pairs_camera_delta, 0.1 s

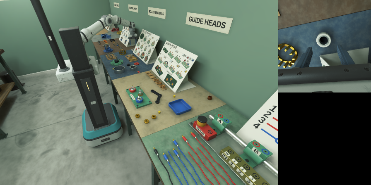R -77 -634 1787, 5 81 59, 96 -21 19, 62. Base. Camera 637, -6 -80 -59

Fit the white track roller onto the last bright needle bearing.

position x=+2 y=+23 z=+17 rotation rx=+0.0 ry=-4.0 rz=-3.8 | base forward=+0 left=+0 turn_left=+0.0
